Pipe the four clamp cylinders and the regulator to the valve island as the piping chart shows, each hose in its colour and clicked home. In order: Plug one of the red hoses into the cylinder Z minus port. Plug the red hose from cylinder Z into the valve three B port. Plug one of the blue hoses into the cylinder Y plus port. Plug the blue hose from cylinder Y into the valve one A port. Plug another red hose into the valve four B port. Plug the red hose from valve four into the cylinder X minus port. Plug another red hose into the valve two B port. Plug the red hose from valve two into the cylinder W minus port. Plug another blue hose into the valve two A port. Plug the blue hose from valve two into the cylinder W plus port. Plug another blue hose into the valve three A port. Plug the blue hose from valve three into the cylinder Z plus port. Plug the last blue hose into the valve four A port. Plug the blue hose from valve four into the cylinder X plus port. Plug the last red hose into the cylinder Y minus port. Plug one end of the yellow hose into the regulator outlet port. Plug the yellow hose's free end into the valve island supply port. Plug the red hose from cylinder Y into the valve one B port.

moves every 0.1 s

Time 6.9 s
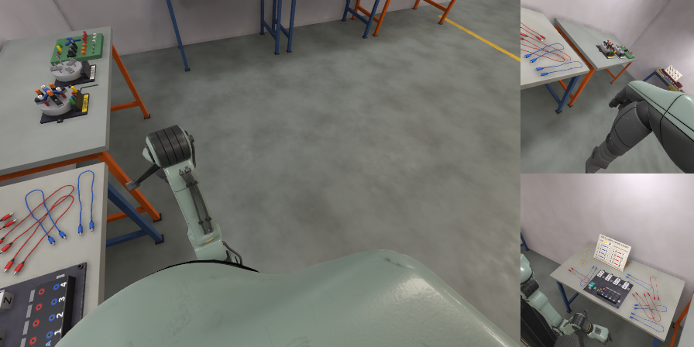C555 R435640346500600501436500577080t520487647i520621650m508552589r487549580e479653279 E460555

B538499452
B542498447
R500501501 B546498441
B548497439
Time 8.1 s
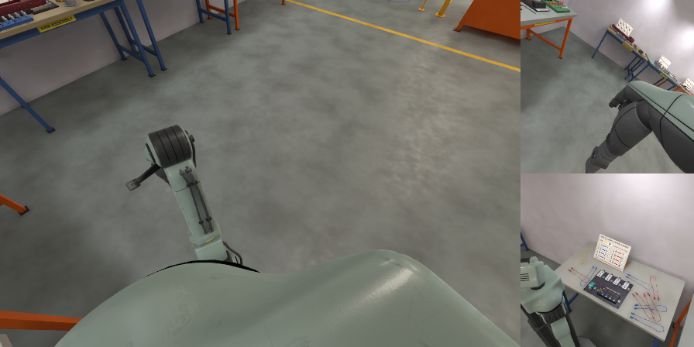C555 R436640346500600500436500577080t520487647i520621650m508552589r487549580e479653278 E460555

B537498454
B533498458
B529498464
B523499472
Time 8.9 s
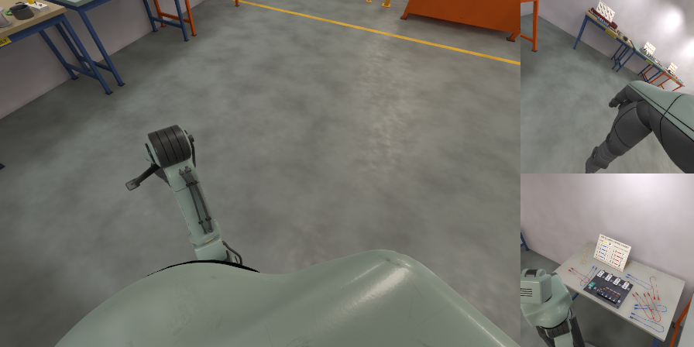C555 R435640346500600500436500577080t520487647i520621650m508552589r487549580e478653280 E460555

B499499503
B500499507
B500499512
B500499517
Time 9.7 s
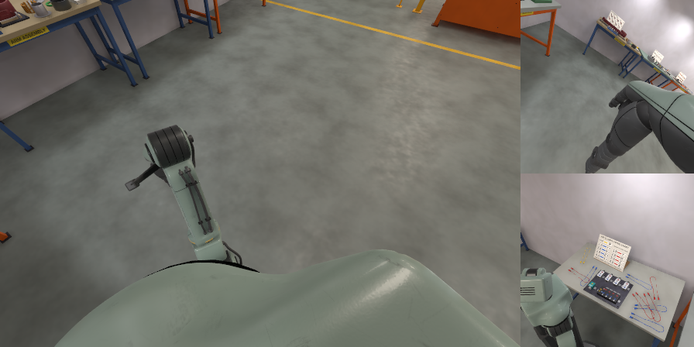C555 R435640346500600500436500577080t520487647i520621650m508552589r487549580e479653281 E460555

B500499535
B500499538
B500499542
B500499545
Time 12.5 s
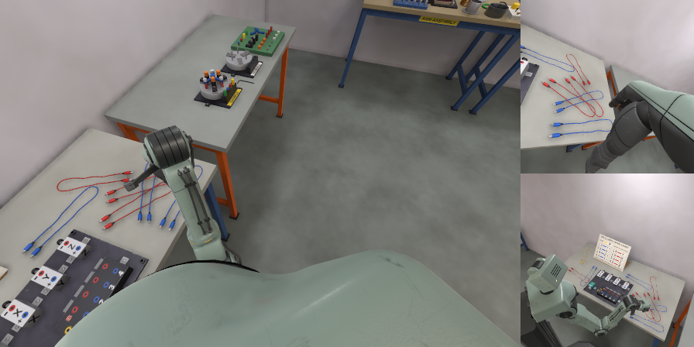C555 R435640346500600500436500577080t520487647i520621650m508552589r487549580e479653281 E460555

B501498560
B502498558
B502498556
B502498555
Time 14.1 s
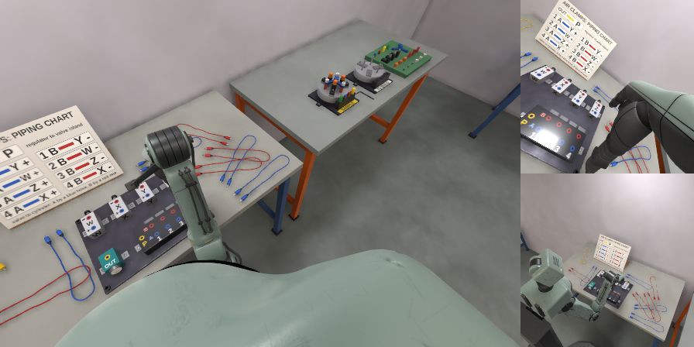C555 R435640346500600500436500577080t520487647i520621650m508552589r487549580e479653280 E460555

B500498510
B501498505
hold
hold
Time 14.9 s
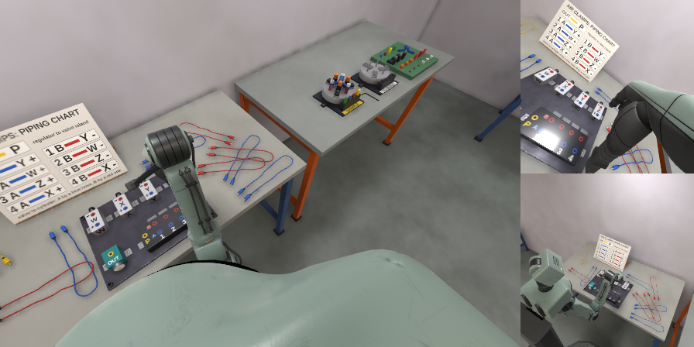C555 R435640346500600500436500577080t520487647i520621650m508552589r487549580e478653281 E460555

E532501
E565501
E596502
E613503
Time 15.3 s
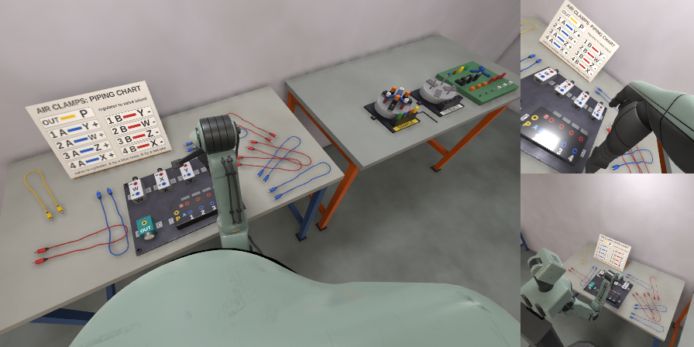C556 R471640361500600500461500592080t520487647i520621650m508552589r487549580e494653286 E477555

E612503
E592502
E559501
hold
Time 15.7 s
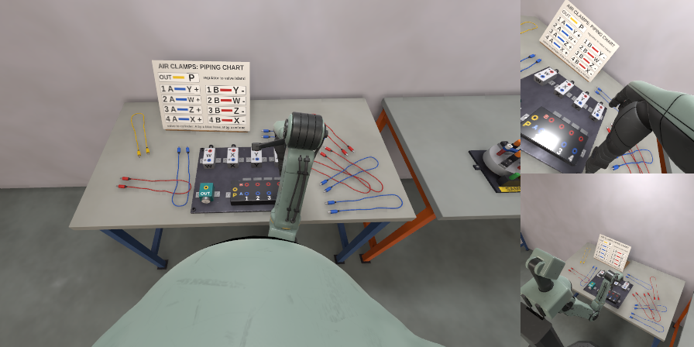C556 R519640364500600500496500600080t520487647i520621650m508552589r487549580e513653286 E498556

hold
hold
hold
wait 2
R504500502t500501500i500499500
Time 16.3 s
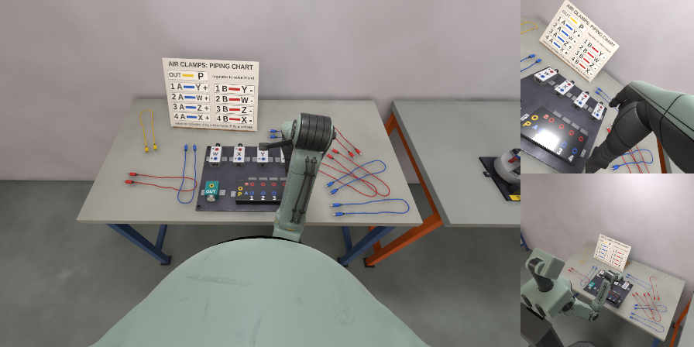C556 R524640363500600500500500600080t520487647i520621650m508552589r487549580e515653285 E500556

R510500504t500504501i500496500
R517499508t500508501i500494500
R524499511t500510501i500494499
R531499514500501500500t500511500
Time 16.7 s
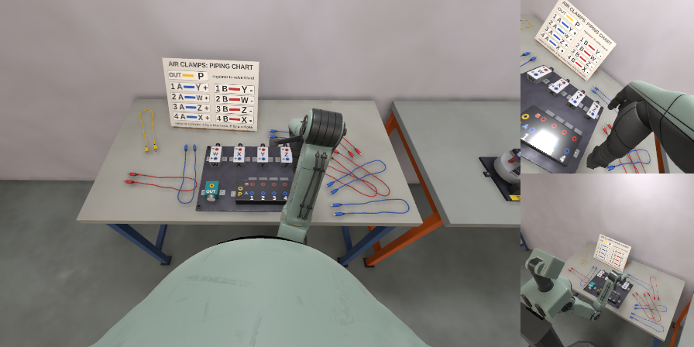C556 R532640367500600500500500600068t520495649i520612651m508552589r487549580e519651288 E500556

R537499516t500511500i500495499
R539498518t499511500i499493500
R538499517t499511500i499490500
R534499515t500511500i500489500
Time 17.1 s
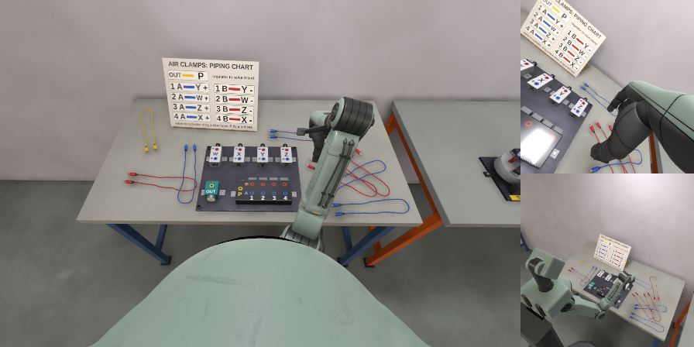C556 R548639374500600500500500600050t519508649i519603650m508552589r487549580e528646293 E500556

R528499512500501500500t500510500i500490500
R521499510t500510500i500490500
R514499507t500510500i500490500
R509499504t500509500i500489500
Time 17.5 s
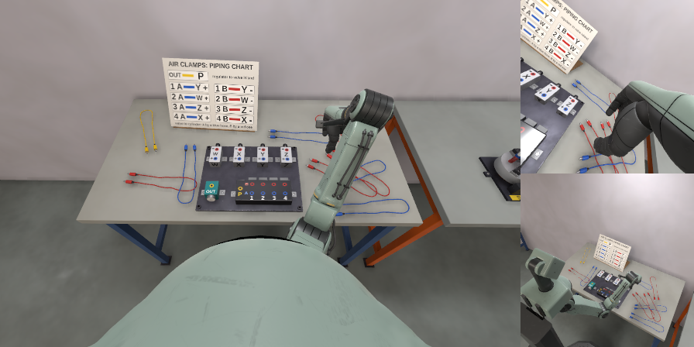C556 R558639379499600499501501600034t519519649i519592650m508552589r487549580e533642297 E500556

R506500502t501509500i501489500
Rt500510500i500494500
Rt500510500i500494500
Rt500503499i500493499r500500499
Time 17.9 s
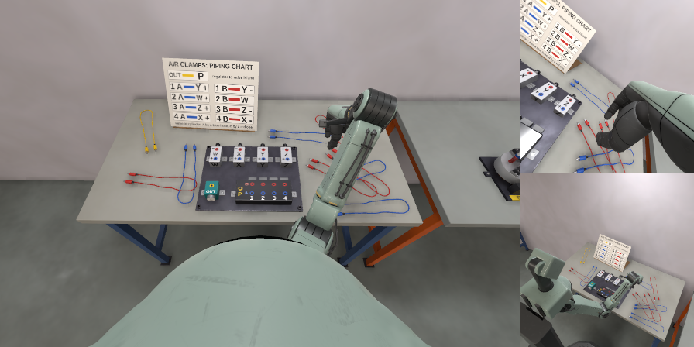C556 R560639380500600500501500600015t519532649i520581650m508552589r487549580e534642297 E500556

Rt502516495i504477494m500501498r500500497
Rt500501500i500498500m500501500r500500499
Rt501505499i501495499
Rt501515496i502489496m500500498r500500498
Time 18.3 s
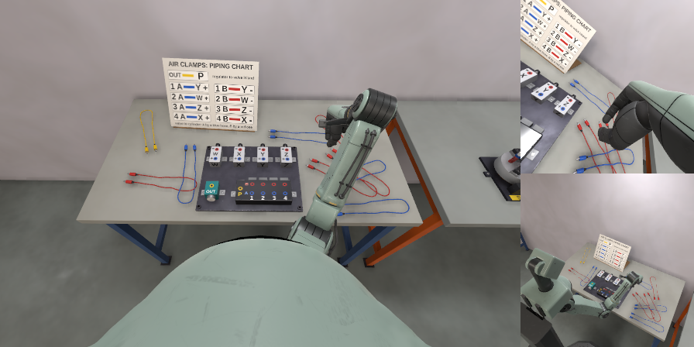C556 R560639380500600500501500600004t520539647i522571649m508553589r487549579e534642297 E500556

Rt499497501i499506501m500500501r500500501
R499500500500501500500
R496500502501503500500t499489503
R491500503501505501500
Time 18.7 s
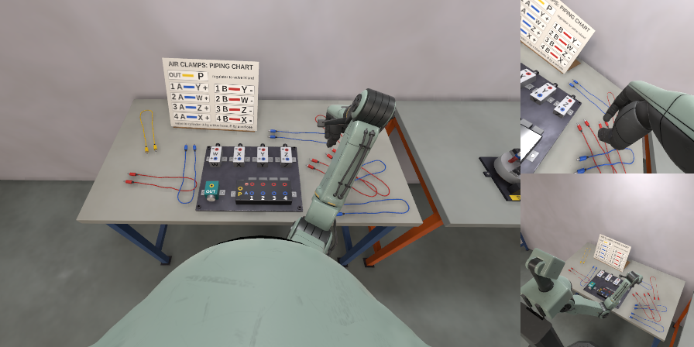C556 R559639380500600500503500600006t519538648i521574650m508553590r487549579e533643297 E500556

R483500505500509503500
R475501507500513504500
R466501510501517505500
R459501512502520506500
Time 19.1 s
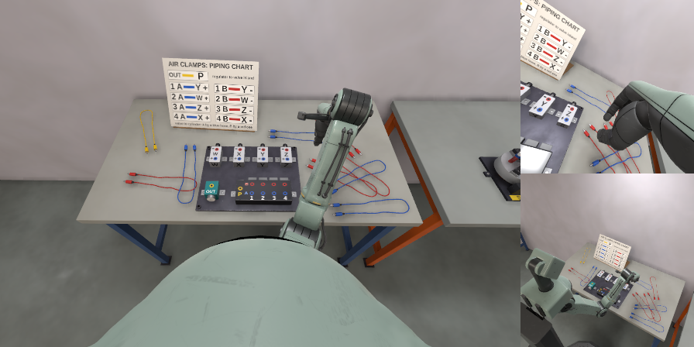C556 R548639383493600502523500597010t520536648i521577650m508553590r487549580e526644297 E500556

R454501513502521506500
R450501514502521506500
R447501515503520505500
R447502516503518504500
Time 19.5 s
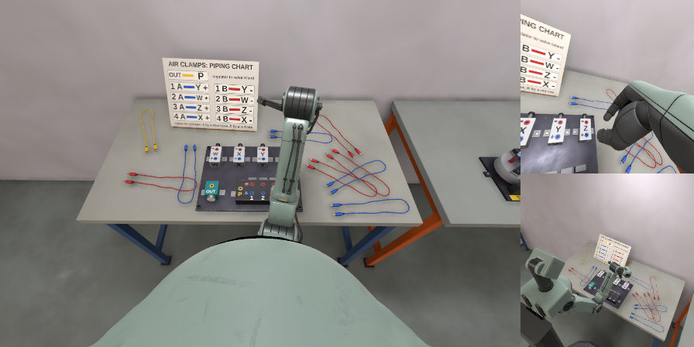C556 R526640390486599509553500585010t520536648i521577650m508553590r487549580e512646298 E500556

R446502515503517504500
R448501514504517504500
R452501513504516504500
R457501512503515503500
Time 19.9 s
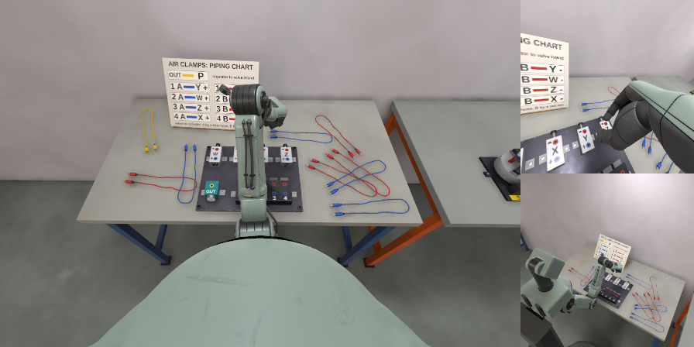C556 R503640396484597518573500568010t520536648i521577650m508553590r487549580e498645300 E500556

R463501511503514503500
R468501509503512503500
R471501507503511502500
R474500506503510501500
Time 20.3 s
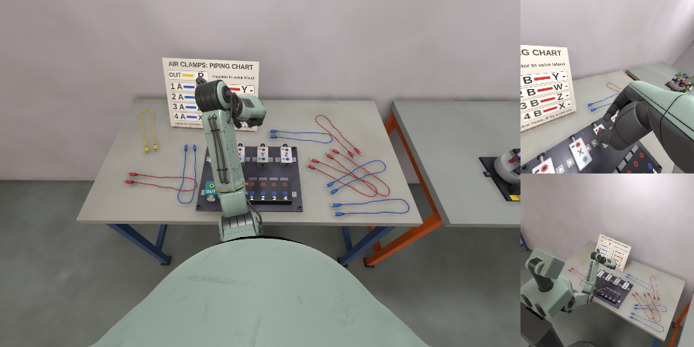C556 R488641401484595526585500552010t520536648i521577650m508553590r487549580e489643303 E500556

R479501506502508501500
R483501505502507501500
R488500503502505501500
R493500502
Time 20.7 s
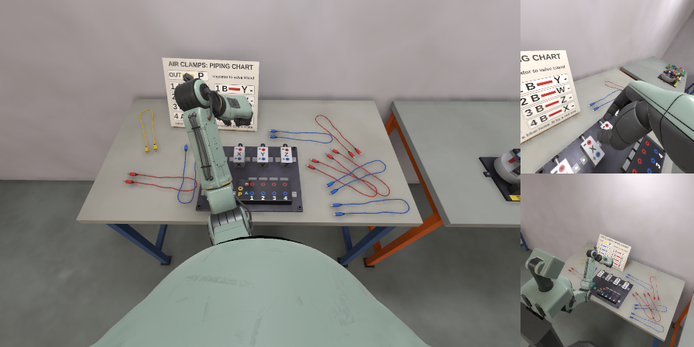C556 R480641403486594531590499543010t520536648i521577650m508553590r487549580e483640304 E500556

R497500501
hold
R500500500500501500500
hold
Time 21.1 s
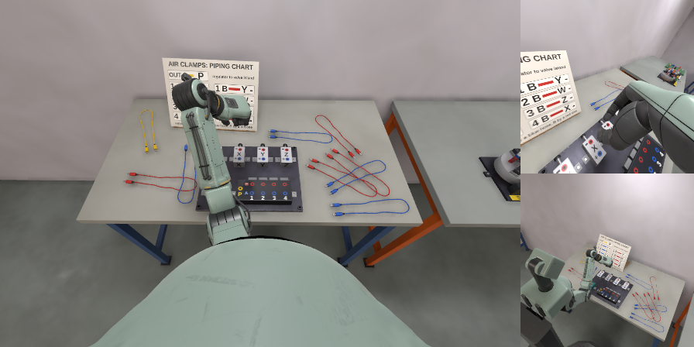C556 R479641404486594531591499541010t520536648i521577650m508553590r487549580e483640304 E500556

hold
R502500501499497500500
R504499502499494500500
R506499503498491499500
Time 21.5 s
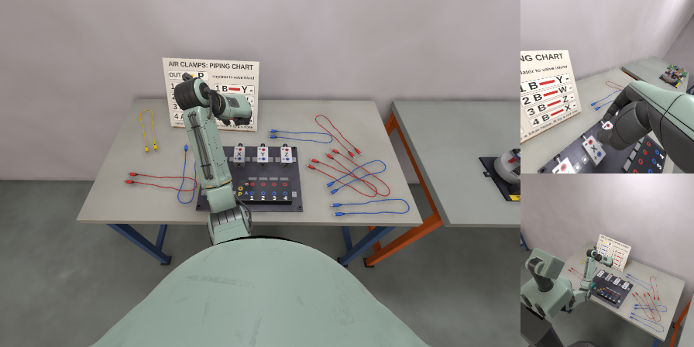C556 R480641404485594530589500545010t520536648i521577650m508553590r487549580e484640304 E500556

R507500504497487498500
R509499506496482497500
R511499507495479497500
R512499507495477496500
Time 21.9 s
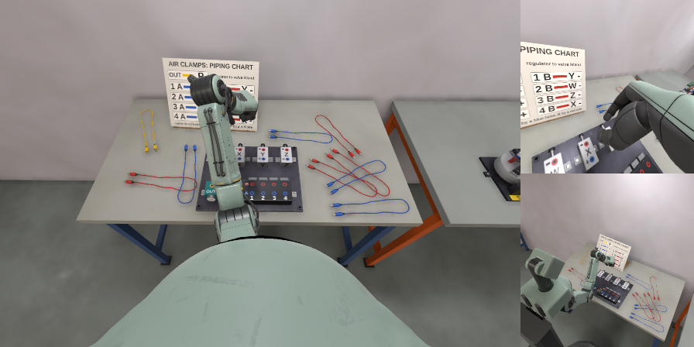C556 R483641406483597519575500567010t520536648i521577650m508553590r487549580e489640306 E500556

R512499507495476495500
R512499507496476495500
R512499508497476494500
R513500508497476494500
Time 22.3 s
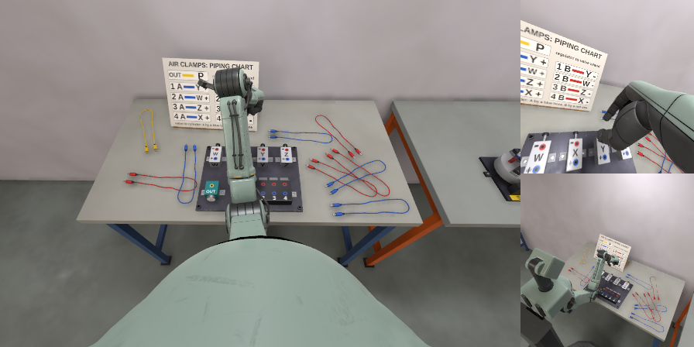C556 R489641409487599507545500589010t520536648i521577650m508553590r487549580e495638309 E500556

R514500508498476494500
R516499509499476494500
R517499510499476493500
R519499510499476493500
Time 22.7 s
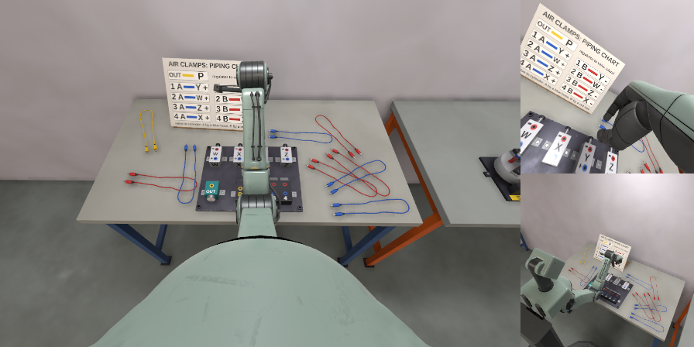C556 R495641412495600501513500599010t520536648i521577650m508553590r487549580e502635314 E500556

R520499510500476493500
R520500510501476493500
R519499509502476494500
R518500508503476494500
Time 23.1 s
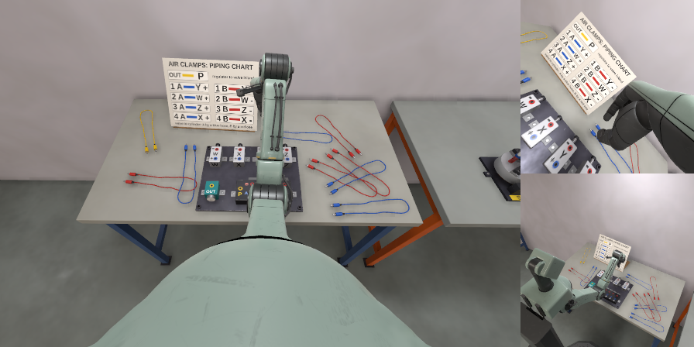C556 R505640417508600502471501596010t520536648i521577650m508553590r487549580e509631318 E500556

R517500507503476494500
R517500507503476494500
R517499507504477494500
R516500506505476495500
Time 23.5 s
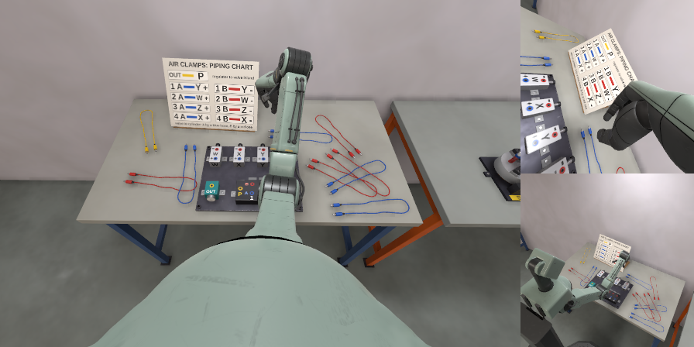C556 R513640421515598511438501578010t520536648i521577650m508553590r487549580e516626321 E500556

R516500506505476495500
R516500506505477496500
R515500505505478497500
R513500504505482497500
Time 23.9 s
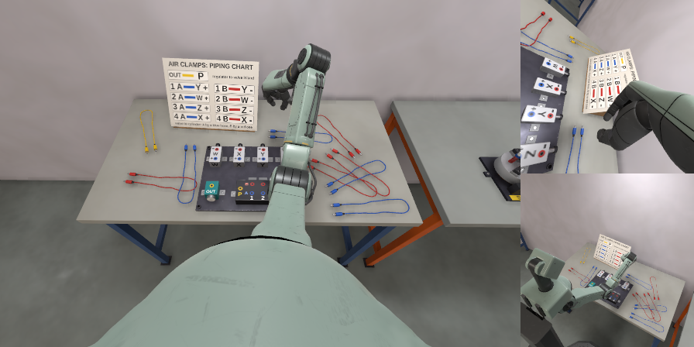C556 R520640424515596525414501551010t520536648i521577650m508553590r487549580e522621324 E500556

R510500503504486498500
R507500502503490499500
R504500501502493499500
hold
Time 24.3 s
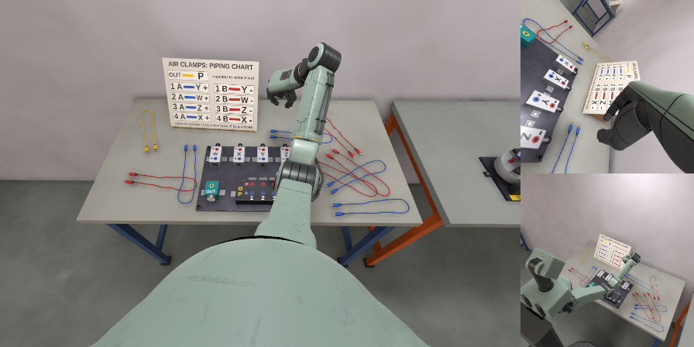C556 R523640426513594532407501536010t520536648i521577650m508553590r487549580e525619325 E500556

R501499500
hold
hold
hold
R502501498500502500500
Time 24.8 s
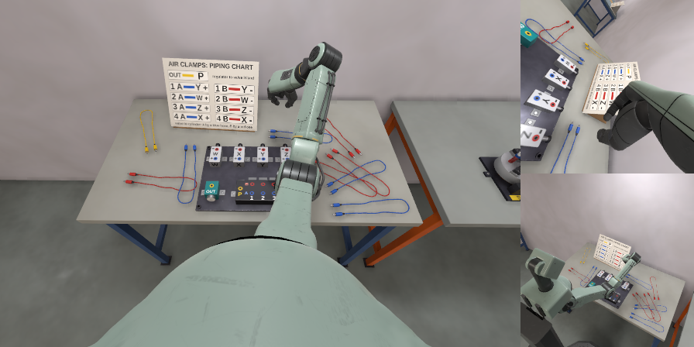C556 R524640426513594532407501536010t520536648i521577650m508553590r487549580e526618325 E500556

R505501495500505500500
R509502491500509500500
R512503487500513501500
R516505482500518501500
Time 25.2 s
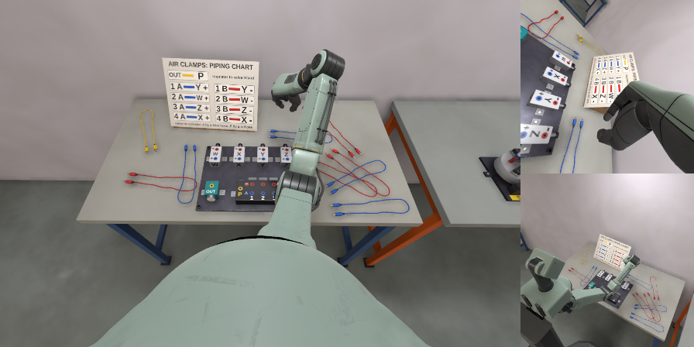C556 R529641421517594529414500551010t520536648i521577650m508553590r487549580e526624321 E500556

R518506479499522500500
R520506477499524500500
R522506477500524500500
R523507477500525500500
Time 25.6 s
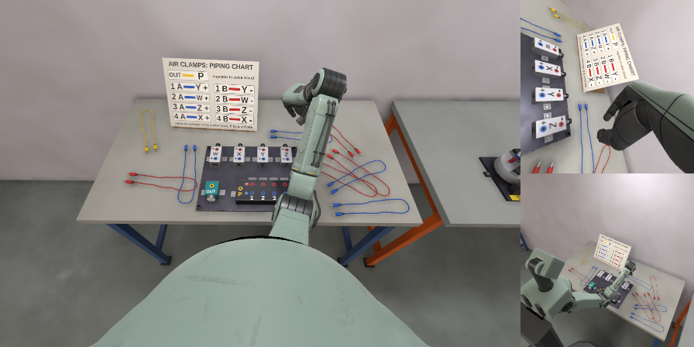C556 R539644410526594521438499579010t520536648i521577650m508553590r487549580e525635310 E500556

R524506476500525500500
R525507474500524500500
R527508472499524500500
R530508470499523500500
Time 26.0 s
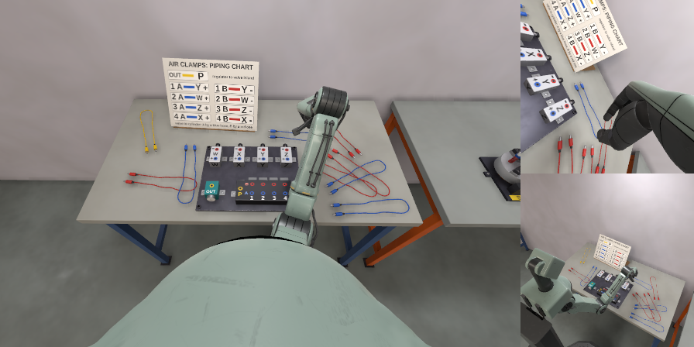C556 R550647398531595510472499596010t520536648i521577650m508553590r487549580e523643301 E500556

R532508467500522500500
R535510464500522499500
R537510463499522499500
R537510462499522500500
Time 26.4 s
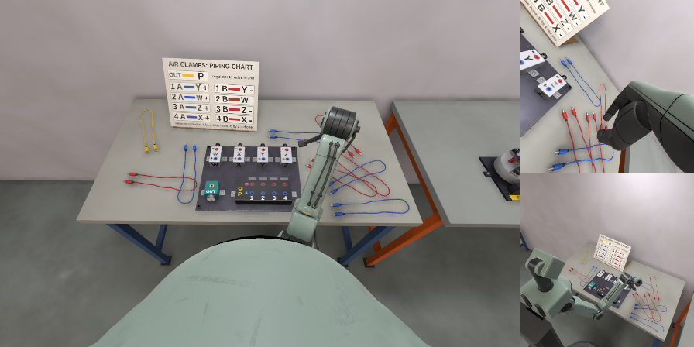C556 R566651381532595500506498600010t520536648i521577650m508553590r487549580e523649290 E500556

R537510462499523500500
R537510464499524500500
R535509466499524499500
R532508468499522499500
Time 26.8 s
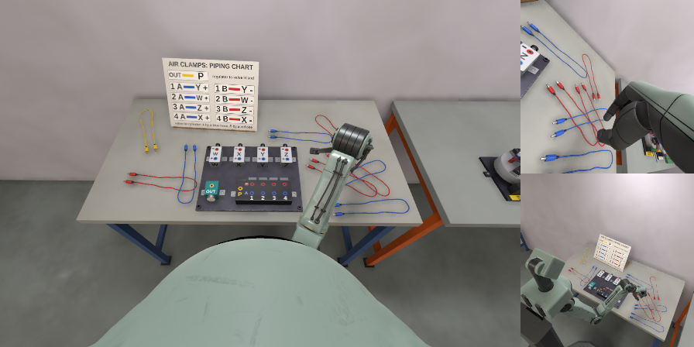C556 R582655364529595489541498591010t520536648i521577650m508553590r487549580e524652283 E500556

R530508470500521500500
R527507474500519499500
R524506477499517499500
R522506479499517500500
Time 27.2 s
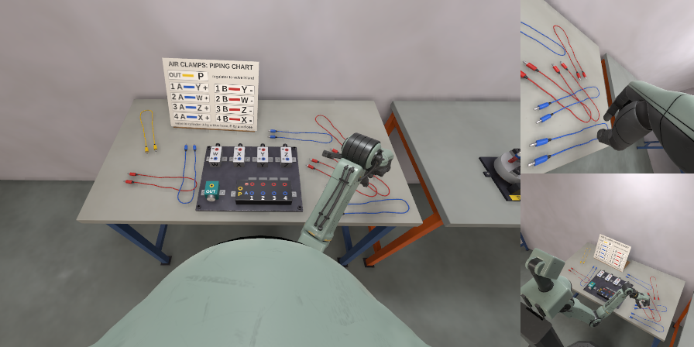C556 R594658353525595482565498576010t520536648i521577650m508553590r487549580e525654279 E500556

R520506481499516500500
R519505481499515499500
R519504481500514499500
R519504482500514500500
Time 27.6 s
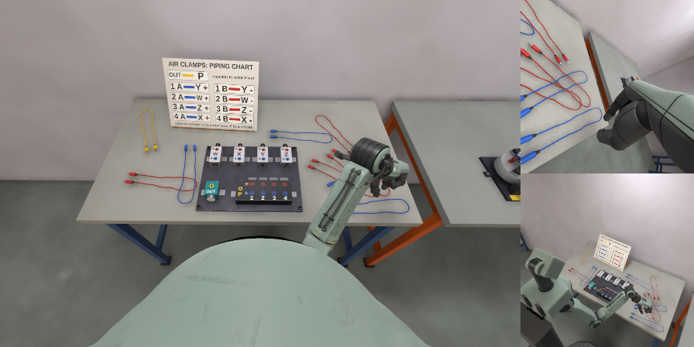C556 R601660345520595477579498561010t520536648i521577650m508553590r487549580e527653278 E500556

R518504483500513500500
R515504485500511499500
R511503488500509499500
R508502492499506500500
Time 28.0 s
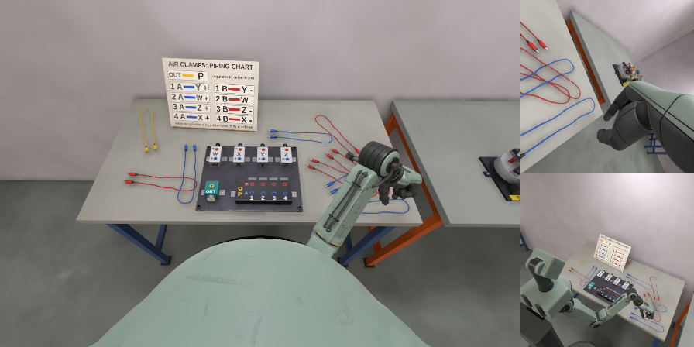C556 R608662337516595474589497545010t520536648i521577650m508553590r487549580e529653278 E500556

R505501496499504500500
R502500498
hold
hold
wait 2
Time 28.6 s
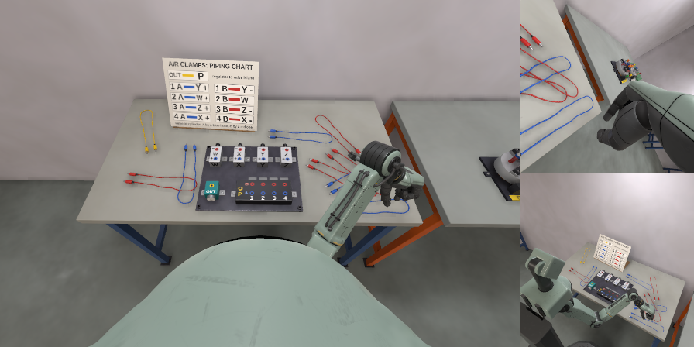C556 R609662337515595473590498543010t520536648i521577650m508553590r487549580e530653278 E500556

B502500500
B509500500
B520500500
B530500500
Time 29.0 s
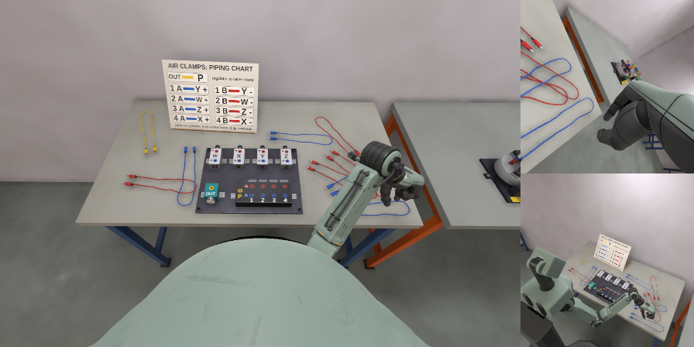C556 R609662337515595474590497543010t520536648i521577650m508553590r487549580e530653280 E500556

B538500501
B546500501
B552500500
B555500500
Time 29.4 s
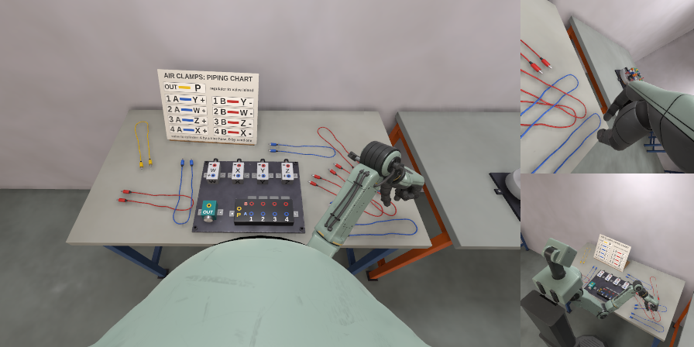C556 R609662337515595473590497543010t520536648i521577650m508553590r487549580e530653278 E500556

B557500500
B558500500
B555500500
B552500500
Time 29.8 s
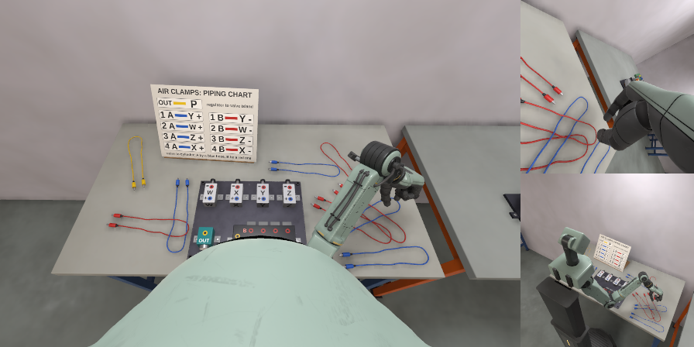C556 R609662336515595473590498543010t520536648i521577650m508553590r487549580e530653277 E500556

B546500500
B539500500
B531500500
B522500500
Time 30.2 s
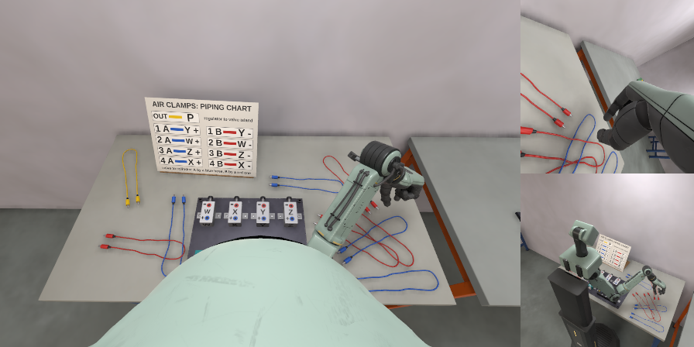C556 R609662336515595473590498543010t520536648i521577650m508553590r487549580e530653279 E500556

B512500500
hold
hold
hold
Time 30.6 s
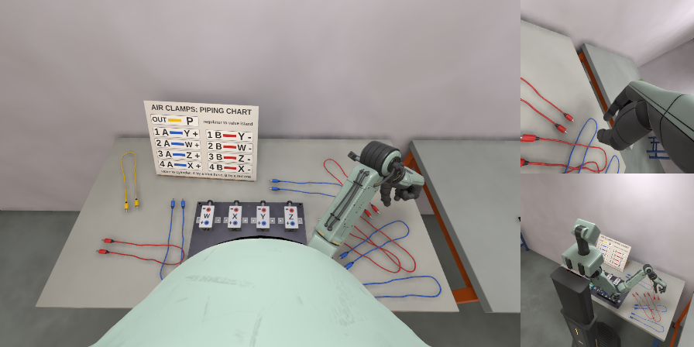C556 R609662337515595473590498543010t520536648i521577650m508553590r487549580e530653278 E500556

hold
hold
hold
hold
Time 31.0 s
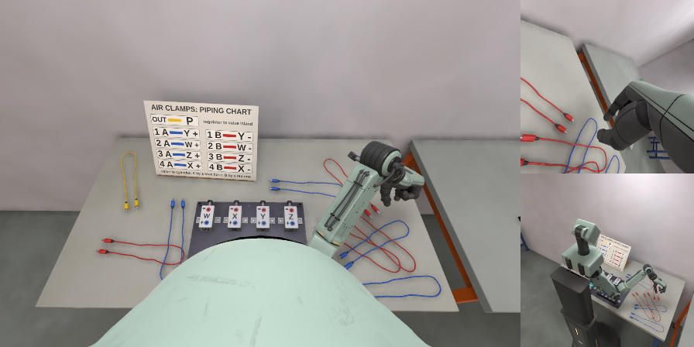C556 R609662336515595473590498543010t520536648i521577650m508553590r487549580e530653278 E500556

hold
R500502500
R500505501
R499509500
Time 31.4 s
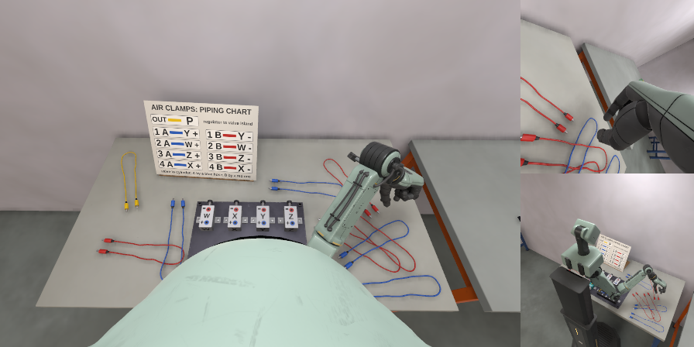C556 R609663337515595473590498543010t520536648i521577650m508553590r487549580e529653278 E500556

R499513500
R500515500
R500516500
R499516500
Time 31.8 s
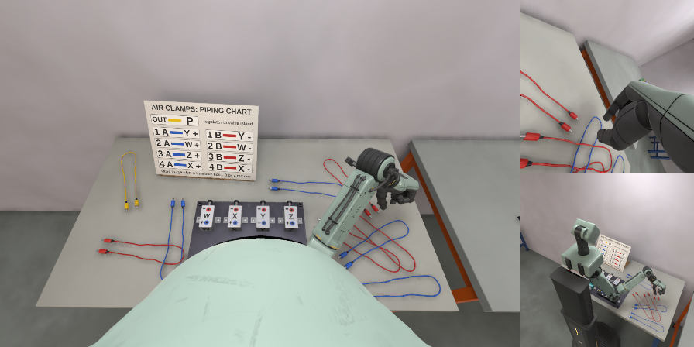C556 R609670337515595473590498543010t520536648i521577650m508553590r487549580e528654275 E500556

R499514501
R500510501
R500506500
R500503499
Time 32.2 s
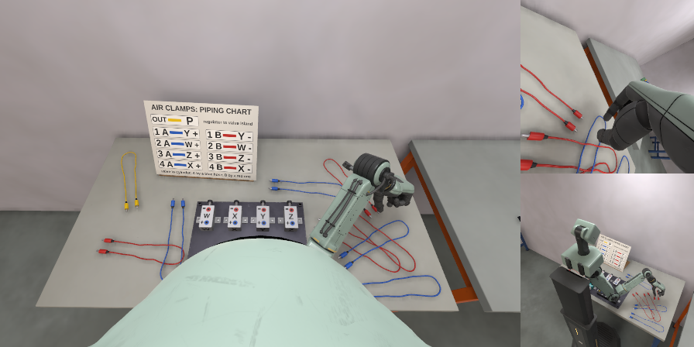C556 R609674337515595473590498543010t520536648i521577650m508553590r487549580e526655274 E500556

hold
hold
hold
hold
R498503503497500499500
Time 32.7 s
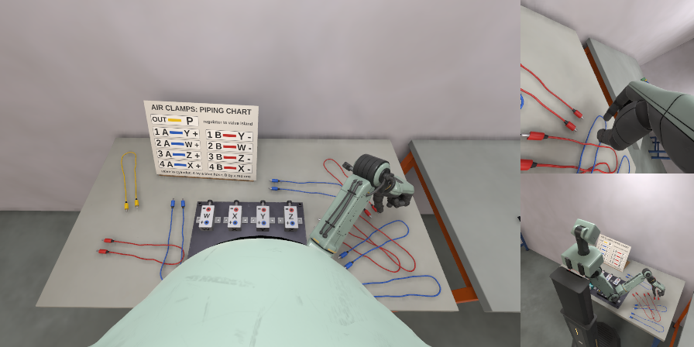C556 R609675337516595472590498543010t520536648i521577650m508553590r487549580e526655274 E500556

R496507506494500497500
R494512510490500494500
R492518513485500493500
R491521516482500492500
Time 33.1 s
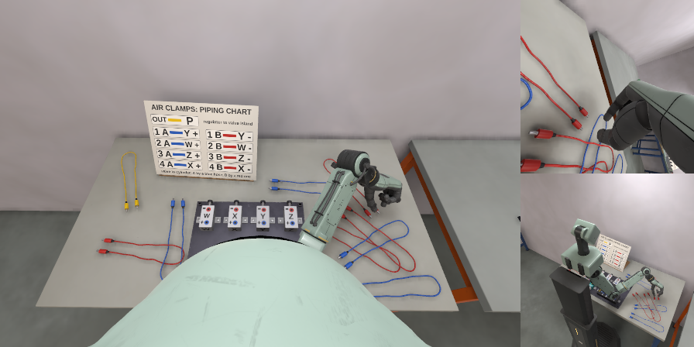C556 R606681341523586455590498543010t520536648i521577650m508553590r487549580e525654278 E500556

R491523517480500491500
R491523516481500491500
R492521514484500492500
R493519512486500492500
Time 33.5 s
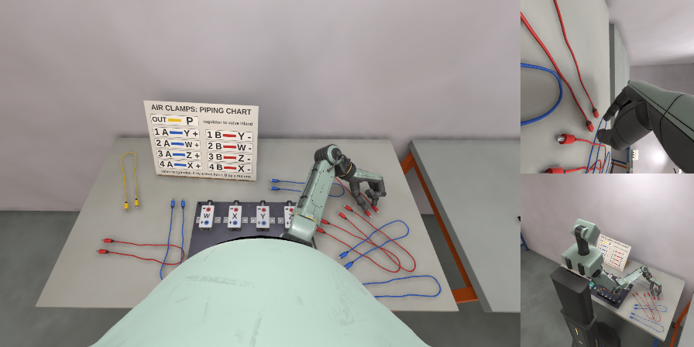C556 R603690347533567433590498543010t520536648i521577650m508553590r487549580e523650289 E500556

R494519509487500493500
R495519507488500495500
R498515503491499496500
R500511498495499497500
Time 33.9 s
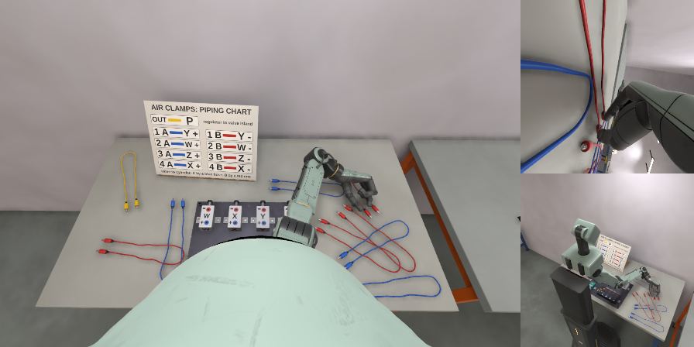C556 R602697348539552424590497544010t520536648i521577650m508553590r487549580e524644298 E500556

R502508493498500499500
R504504492499500500500
R504503493
R503503494
